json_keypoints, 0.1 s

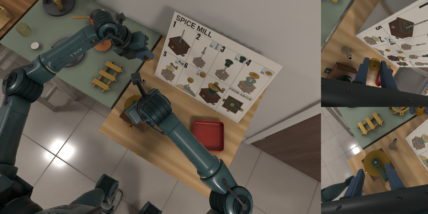R 474 84 232, 16 45 -88, 94 -33 0, 46. L 643 159 221, 30 -41 -86, 36 -79 50, 25. Base. Camera 304 -106 927, 27 17 -95, 52 -86 0
{"right": {"points": [453.9, 30.1, 336.9, 442.3, 95.5, 231.7, 504.8, 73.5, 232.0]}, "left": {"points": [607.6, 207.5, 324.7, 651.3, 140.9, 232.2, 635.3, 176.1, 210.1]}, "base": [0.0, 0.0, 0.000]}

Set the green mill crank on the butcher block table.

{"right": {"points": [463.0, 50.8, 320.9, 447.4, 115.4, 215.7, 511.2, 97.3, 216.0]}, "left": {"points": [607.6, 206.9, 324.8, 649.6, 144.0, 229.9, 636.8, 172.0, 212.3]}, "base": [-0.1, 0.0, 0.000]}
